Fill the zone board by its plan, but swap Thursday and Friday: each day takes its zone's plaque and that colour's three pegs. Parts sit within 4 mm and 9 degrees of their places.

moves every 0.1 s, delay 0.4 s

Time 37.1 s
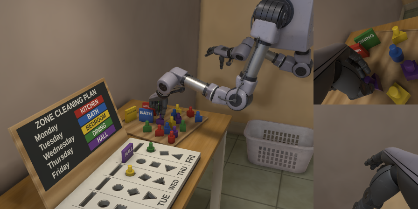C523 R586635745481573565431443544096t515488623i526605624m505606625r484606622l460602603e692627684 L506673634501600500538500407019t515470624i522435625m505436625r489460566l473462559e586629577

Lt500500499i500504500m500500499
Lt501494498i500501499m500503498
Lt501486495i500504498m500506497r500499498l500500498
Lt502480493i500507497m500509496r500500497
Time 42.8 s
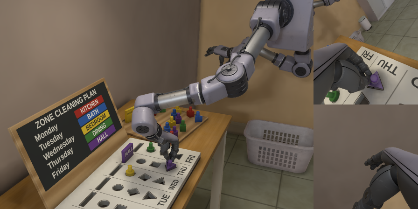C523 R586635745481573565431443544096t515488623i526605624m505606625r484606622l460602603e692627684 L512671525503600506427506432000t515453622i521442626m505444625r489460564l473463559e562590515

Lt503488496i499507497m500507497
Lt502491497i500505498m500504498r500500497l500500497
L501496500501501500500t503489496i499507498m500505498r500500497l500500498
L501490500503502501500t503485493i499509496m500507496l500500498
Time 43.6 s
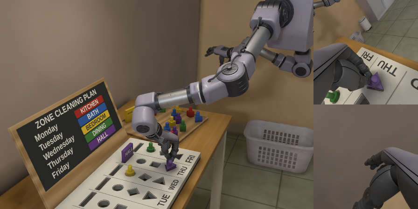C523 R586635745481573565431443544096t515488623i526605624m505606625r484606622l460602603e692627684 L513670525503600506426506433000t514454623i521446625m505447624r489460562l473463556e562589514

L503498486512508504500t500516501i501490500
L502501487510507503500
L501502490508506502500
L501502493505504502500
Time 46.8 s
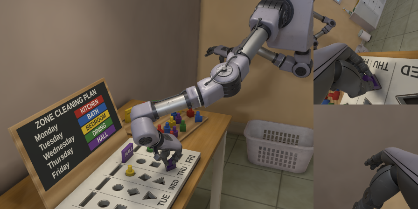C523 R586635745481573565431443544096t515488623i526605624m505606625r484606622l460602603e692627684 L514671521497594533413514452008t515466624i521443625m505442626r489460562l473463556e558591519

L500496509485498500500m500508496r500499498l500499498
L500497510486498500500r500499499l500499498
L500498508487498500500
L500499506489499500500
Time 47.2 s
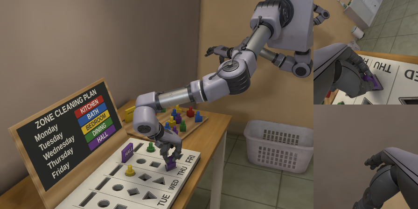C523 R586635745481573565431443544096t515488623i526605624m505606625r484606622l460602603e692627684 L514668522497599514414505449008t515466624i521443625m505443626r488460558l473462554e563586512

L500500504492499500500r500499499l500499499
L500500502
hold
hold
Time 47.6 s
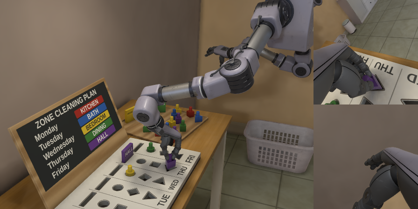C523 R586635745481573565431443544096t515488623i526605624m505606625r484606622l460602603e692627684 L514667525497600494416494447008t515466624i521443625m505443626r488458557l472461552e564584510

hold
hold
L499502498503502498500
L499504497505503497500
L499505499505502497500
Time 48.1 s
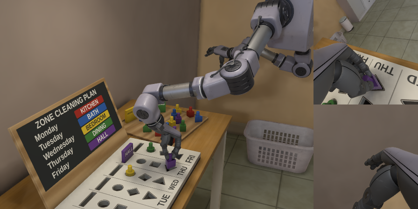C523 R586635745481573565431443544096t515488623i526605624m505606625r484606622l460602603e692627684 L514667526497599489416491447008t515466624i521443625m505443626r488458556l472460551e565586510

L500505500
L500505500500500500500
L500505500
L500505500
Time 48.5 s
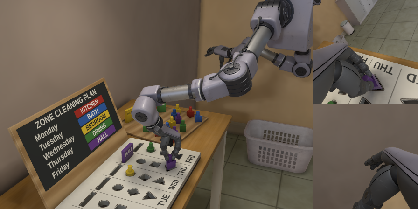C523 R586635745481573565431443544096t515488623i526605624m505606625r484606622l460602603e692627684 L514668525499600494414496448008t515466624i521443625m505443626r488458556l472460551e564588512

L500505500
L500505500
L500505500t500490497i500505498m500506497
L500504500t500497499i500502499m500502499
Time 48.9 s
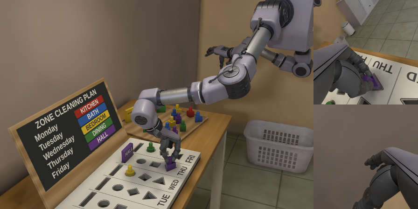C523 R586635745481573565431443544096t515488623i526605624m505606625r484606622l460602603e692627684 L514670525500600494414497448008t515466624i521443625m505443626r488458556l472460551e564591514

L500504500t500501500i500499500m500499500
hold
Li500499500m500499500
Lt500501500i500499500m500499500
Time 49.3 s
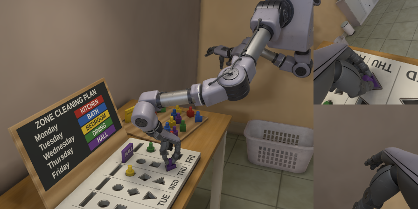C523 R586635745481573565431443544096t515488623i526605624m505606625r484606622l460602603e692627684 L514673525500600495414497449008t515466624i521443625m505442626r488458556l472460551e564593516

Lt500503500i500497500m500497500
Lt500507500i501492500m500491499r500501503l500501502
Lm500492499r500501505l501502505
Lt500503500m500495500r500501505l501502506
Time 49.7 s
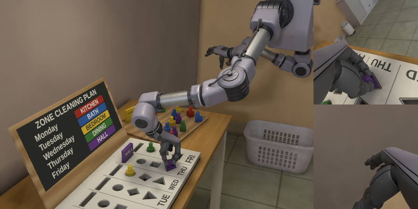C523 R586635745481573565431443544096t515488623i526605624m505606625r484606622l460602603e692627684 L514673525500600494414497448012t515468624i521441625m505441626r488458556l472460551e564594516

Lm500499500r500501506l500501505
L500497500t500499500r500501505l500500504
L500490500m500501500r500501504
L501483507500499500500
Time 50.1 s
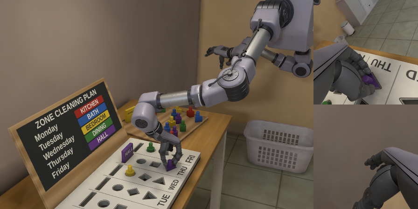C523 R586635745481573565431443544096t515488623i526605624m505606625r484606622l460602603e692627684 L514673525500600494414497448026t515474624i522434625m505433625r488459560l473462554e564594516

L503480521500497500500
L507482537501495500500
L511487549501494500500
L512492555501492499500
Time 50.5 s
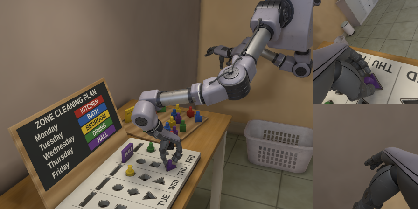C523 R586635745481573565431443544096t515488623i526605624m505606625r484606622l460602603e692627684 L514671525500600494414497448025t515473624i522433625m505433625r489460565l473462559e564592515

L512495558502490499500
L511498558502489500500
L511499556502489500500
L512500557502488501500
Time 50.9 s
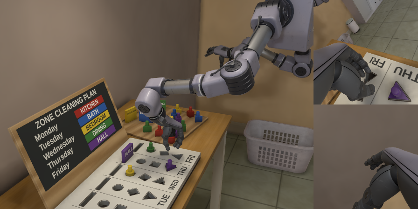C523 R586635745481573565431443544096t515488623i526605624m505606625r484606622l460602603e692627684 L517664541500600494418497442025t515473624i522433625m505433625r489460566l473462559e565586510

L511500557502487501500
L511501556502488500500
L512501557502488500500
L512501557502489501500
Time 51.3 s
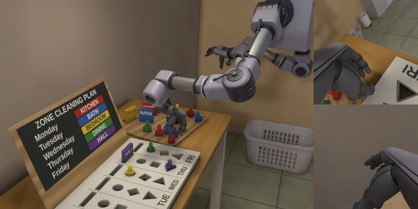C523 R586635745481573565431443544096t515488623i526605624m505606625r484606622l460602603e692627684 L522663566501600496428498430025t515473624i522433625m505433625r489460566l473462559e568593513

L511501556501491501500
L511502554501492501500
L510503549501493500500
L508505537500495500500
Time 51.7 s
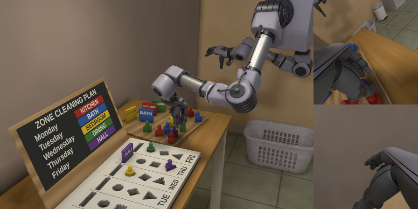C523 R586635745481573565431443544096t515488623i526605624m505606625r484606622l460602603e692627684 L527663590501600498442499419025t515473624i522433625m505433625r489460566l473462559e574608524

L505506524500497500500
L503505514
hold
hold
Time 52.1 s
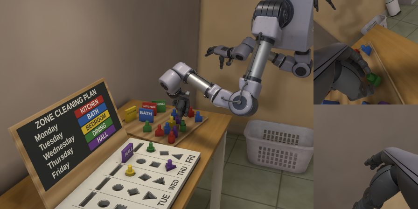C523 R586635745481573565431443544096t515488623i526605624m505606625r484606622l460602603e692627684 L531664611501600500452500412025t515473624i522433625m505433625r489460566l473462559e582624546

hold
L500506500500500501500
L501512500
L501515500
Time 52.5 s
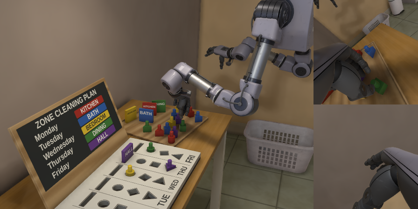C523 R586635745481573565431443544096t515488623i526605624m505606625r484606622l460602603e692627684 L532666616500600500453500412025t515473624i522433625m505433625r489460566l473462559e586627556

L500515500501500500500t500498500i500501500m500502500
L500513500t500495500i500505500m500505500
L500510500m500505500
L500506500t500496500i500505500m500505500
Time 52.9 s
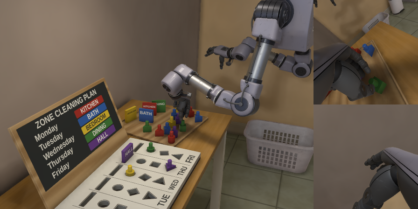C523 R586635745481573565431443544096t515488623i526605624m505606625r484606622l460602603e692627684 L532669616500600500453500412025t515473624i522433625m505433625r489460566l473462559e587628557

L500503500t500496500i500505500m500505500
L500502500t500496500i500505500m500505500
L500501500t500496500i500505500m500505500
Lt500497499i500502499m500502499
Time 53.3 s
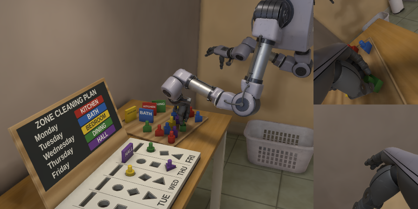C523 R586635745481573565431443544096t515488623i526605624m505606625r484606622l460602603e692627684 L532674616500600501453501412016t515469624i522437625m505438625r489460566l473462559e588628558

Lt501489496i500505498m500504497r500500499l500500499
Lt502482494i499508497m500507496r500500497l500500497
Lt502480493i499510497m500509496
L500499500i499510496r500500497
L500492500i499511496m500509496r500500497l500500498
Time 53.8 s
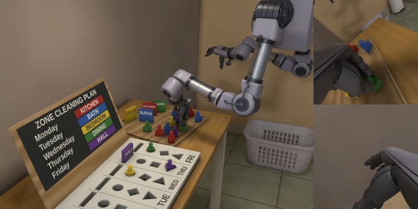C523 R586635745481573565431443544096t515488623i526605624m505606625r484606622l460602603e692627684 L532674616500600501453500412010t515467625i521441626m505442626r489460566l473462559e588628558

L499484498l500500498
L497471491r500500497l500500498
L494463482r500499497l500499498
L489464469
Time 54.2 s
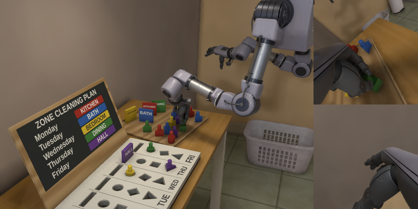C523 R586635745481573565431443544096t515488623i526605624m505606625r484606622l460602603e692627684 L532674616500600501453500412008t515465624i521441625m505443625r489460562l473462556e588628558

L484470458r500499498l500499498
L481479451501500499500
L481487448501500498500
L481494447r500499499l500499499
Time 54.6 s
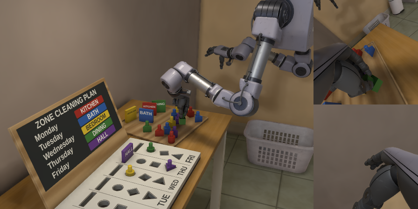C523 R586635745481573565431443544096t515488623i526605624m505606625r484606622l460602603e692627684 L530662611499600501453500412008t515465624i521441625m505443625r488459558l473462554e584625550

L481498447501500499500
L480501446501501499500
L480504447
L481509447500500499500
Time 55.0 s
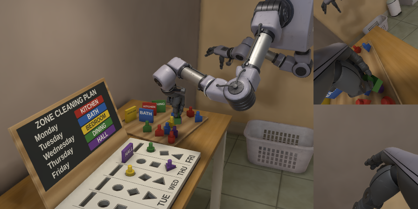C523 R586635745481573565431443544096t515488623i526605624m505606625r484606622l460602603e692627684 L523654591501600501453501412008t515465624i521442625m505443625r488459557l472461552e572605522

L482514450500500499500
L486521460
L490526472
L495525485
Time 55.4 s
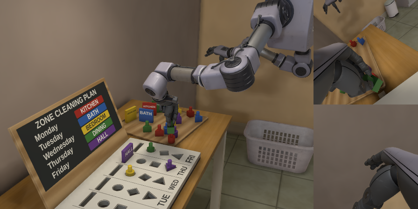C523 R586635745481573565431443544096t515488623i526605624m505606625r484606622l460602603e692627684 L514655568502600502453503412008t515465624i521442625m505443625r488458556l472460551e564582508

L499518495
L500509500
hold
hold
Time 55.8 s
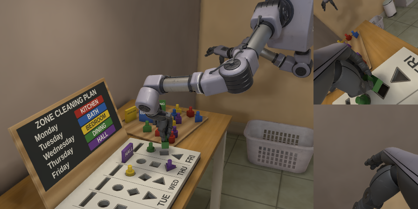C523 R586635745481573565431443544096t515488623i526605624m505606625r484606622l460602603e692627684 L509664553503600503453504412008t515465624i521442625m505443625r488458556l472460551e564584510

L500500500
L500501500
L500503500500501500500
L499504500501502501500
L500505500
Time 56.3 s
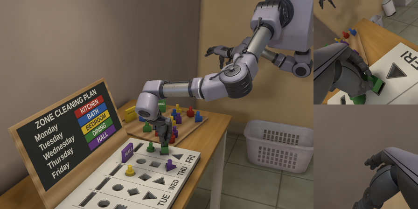C523 R586635745481573565431443544096t515488623i526605624m505606625r484606622l460602603e692627684 L509667552503600502452503412008t515465624i521442625m505443625r488458556l472460551e565590513

L500505500
L500505500
L500505500
L500505500
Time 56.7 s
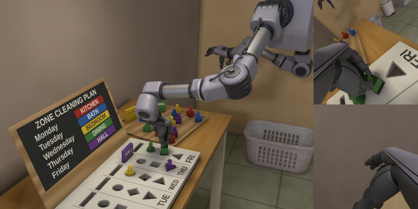C523 R586635745481573565431443544096t515488623i526605624m505606625r484606622l460602603e692627684 L509668552502600503451503413008t515465624i521442625m505443625r488458556l472460551e565591513

L500505500
L500505500
L500505500t502486495i499508497m500506497
L500505500t501495499i500503499m500502499
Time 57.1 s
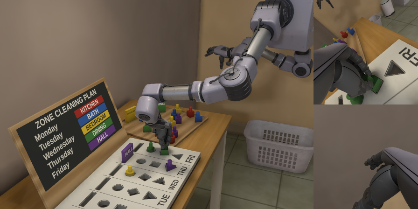C523 R586635745481573565431443544096t515488623i526605624m505606625r484606622l460602603e692627684 L509671552502600503451503413008t515465624i521442625m505443625r488458556l472460551e565593515

L500504500t500501500i500499500m500499500
hold
L500501500t500501500i500499500m500499500
Lt500501500m500499500
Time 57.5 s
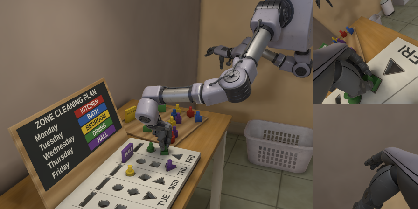C523 R586635745481573565431443544096t515488623i526605624m505606625r484606622l460602603e692627684 L509673552502600503451503413008t515465624i521441625m505443625r488458556l472460551e565595516

Lt500503500i500497500m500497500
Lt500507500i501493500m500491500r500501503l500501502
Lm500492500r500501505l500501504
Lt500503500i500496500m500495500r500502506l500501504
Lm500499500r500501506l500501505
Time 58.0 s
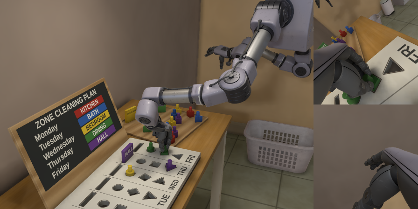C523 R586635745481573565431443544096t515488623i526605624m505606625r484606622l460602603e692627684 L509674552502600503451503413012t515467624i522439625m505441625r488458556l472460551e566596517

L500497500r500501505l500501504
L500490500l500501503
L500482503
L501475510500499500500l500500501
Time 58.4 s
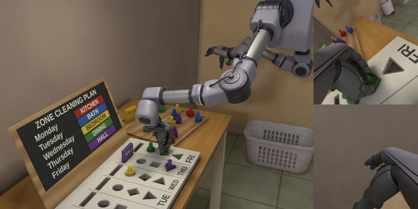C523 R586635745481573565431443544096t515488623i526605624m505606625r484606622l460602603e692627684 L509674552502600503451503413025t515473624i522433625m505433625r489459561l473461555e566596517

L503476522
L506485537500498500500
L508495549500498500500
L509500555500497500500
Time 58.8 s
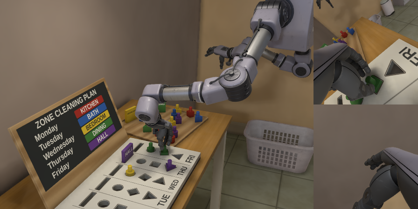C523 R586635745481573565431443544096t515488623i526605624m505606625r484606622l460602603e692627684 L509670553502600503451503413025t515473624i522433625m505433625r489460566l473462559e565592514

L508501556500497500500
L508500556500496501500
L508500557500496501500
L508500556499496500500
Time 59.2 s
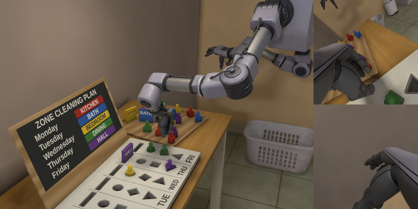C523 R586635745481573565431443544096t515488623i526605624m505606625r484606622l460602603e692627684 L511663567501600502453503412025t515473624i522433625m505433625r489460566l473462559e566593514

L508500556499496500500
L509500558500496500500
L509500557500496501500
L509501557499496501500
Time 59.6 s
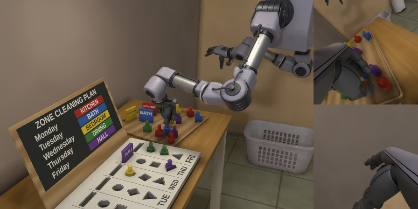C523 R586635745481573565431443544096t515488623i526605624m505606625r484606622l460602603e692627684 L514663590501600502458502409025t515473624i522433625m505433625r489460566l473462559e570609528

L508501556499496500500
L509501557500497500500
L508502554500498501500
L508503547499498501500
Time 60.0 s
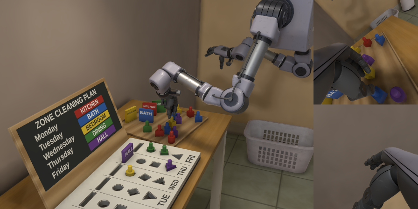C523 R586635745481573565431443544096t515488623i526605624m505606625r484606622l460602603e692627684 L518663614501600501463501407025t515473624i522433625m505433625r489460566l473462559e575623553

L506504537499498500500
L504505525
L502505514
L501503506
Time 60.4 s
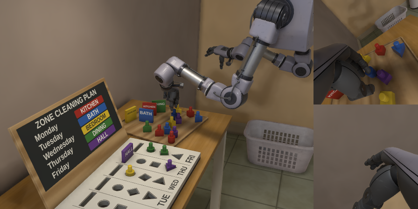C523 R586635745481573565431443544096t515488623i526605624m505606625r484606622l460602603e692627684 L521664638500600501468501405025t515473624i522433625m505433625r489460566l473462559e581628581

hold
hold
hold
hold
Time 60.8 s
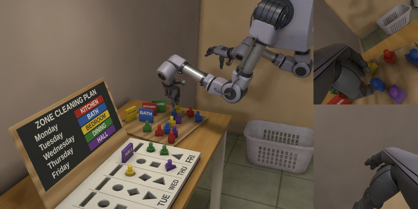C523 R586635745481573565431443544096t515488623i526605624m505606625r484606622l460602603e692627684 L523665649500600500469500405025t515473624i522433625m505433625r489460566l473462559e584627593

L500505500
L500511500
L500515499
L500516500501500501500t500498500i500502500m500502500
L500513500t500495500i499505500m500505500
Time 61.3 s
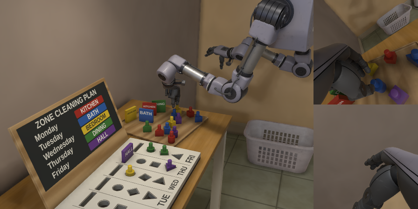C523 R586635745481573565431443544096t515488623i526605624m505606625r484606622l460602603e692627684 L523666650500600500469500405025t515473624i522433625m505433625r489460566l473462559e584627594

L500510500i499505500
L500506500t500496500i499506500m500505500
L500503500t500496500i499506500m500505500
L500501500t500496500i499506500m500505500
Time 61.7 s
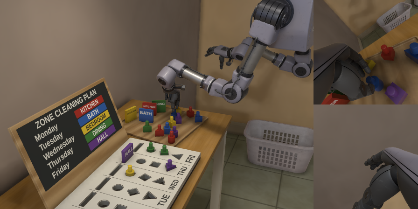C523 R586635745481573565431443544096t515488623i526605624m505606625r484606622l460602603e692627684 L523672650500600500469500405023t515472624i522434625m505434625r489460566l473462559e584627593

Lt500498500i500502500m500505500
Lt500501500m500505500
Lt501494498i500505498m500502498
Lt501486496i499508497m500504497r500499498l500500498
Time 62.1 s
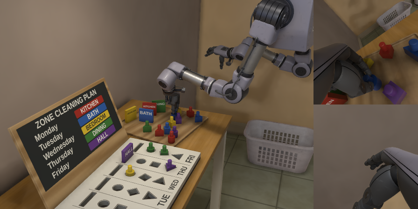C523 R586635745481573565431443544096t515488623i526605624m505606625r484606622l460602603e692627684 L523674650499600501469500405012t515467624i522440626m505440625r489460566l473462559e585627593

Lt502483495i499509497m500504497r500500497
L500499500l500500497
L500492500m500506497r500500497
L499483498t502486495r500500497l500500498
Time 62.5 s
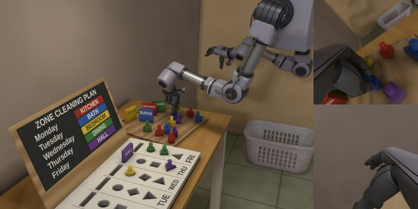C523 R586635745481573565431443544096t515488623i526605624m505606625r484606622l460602603e692627684 L523674650499600501469500405010t515467625i521442626m505443625r489460566l473462559e585627593

L494471492500499500500l500500498
L488464484r500500497l500500498
L481465472500498499500t502485495i499510497l500500498
L475472462500497499500t502483494i499511496m500507497r500499497l500499498
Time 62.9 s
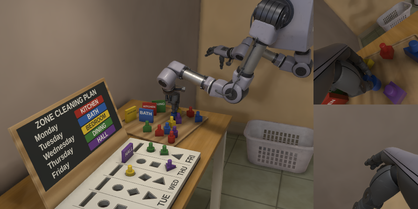C523 R586635745481573565431443544096t515488623i526605624m505606625r484606622l460602603e692627684 L523672650499600501469500405008t515466624i521442626m505443625r489460562l473462556e585627593

L472480455500496500500t502481494m500508497l500499498
L471487453500495500500t503480493i499512496r500499498l500499498
L471493450500494499500m500508496r500499499
L472497450500494499500r500499499l500499499
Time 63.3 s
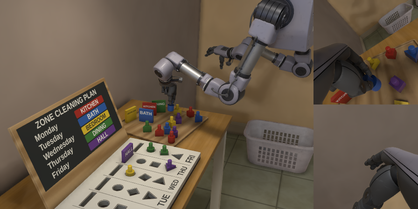C523 R586635745481573565431443544096t515488623i526605624m505606625r484606622l460602603e692627684 L517658641500600501471500404008t515465624i521442626m505443625r489460559l473462554e579627586

L473499449500493500500
L475500449500492500500
L475500448500490500500
L476500448501489500500
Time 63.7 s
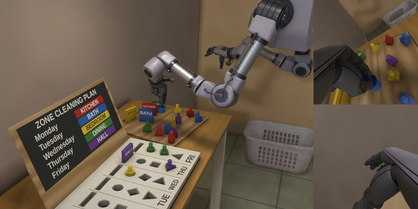C523 R586635745481573565431443544096t515488623i526605624m505606625r484606622l460602603e692627684 L505653621500600500479500402008t515465624i521442626m505443625r488458556l472461552e568622564

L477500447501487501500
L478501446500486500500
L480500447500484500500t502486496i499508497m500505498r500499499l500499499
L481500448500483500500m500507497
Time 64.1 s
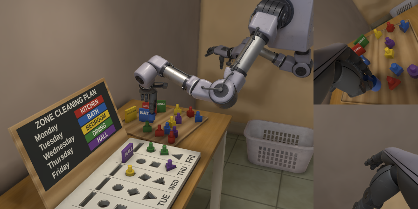C523 R586635745481573565431443544096t515488623i526605624m505606625r484606622l460602603e692627684 L494653599500600500491500400007t515465624i521442626m505443625r488458556l472460551e562612542

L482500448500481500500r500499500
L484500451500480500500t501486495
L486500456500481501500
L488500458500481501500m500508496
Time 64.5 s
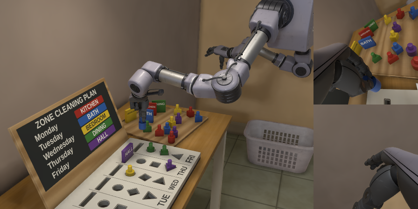C523 R586635745481573565431443544096t515488623i526605624m505606625r484606622l460602603e692627684 L486653577500600501513501401007t516465624i521444625m505441625r488457556l472460551e560599524

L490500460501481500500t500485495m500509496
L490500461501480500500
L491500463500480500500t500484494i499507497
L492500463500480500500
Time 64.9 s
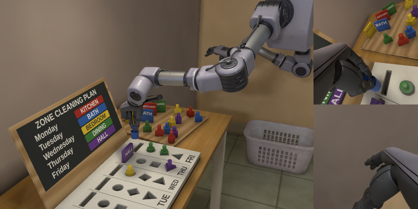C523 R586635745481573565431443544096t515488623i526605624m505606625r484606622l460602603e692627684 L479653557500600501540501408007t516465624i521444625m505441625r488457556l472459550e561584512

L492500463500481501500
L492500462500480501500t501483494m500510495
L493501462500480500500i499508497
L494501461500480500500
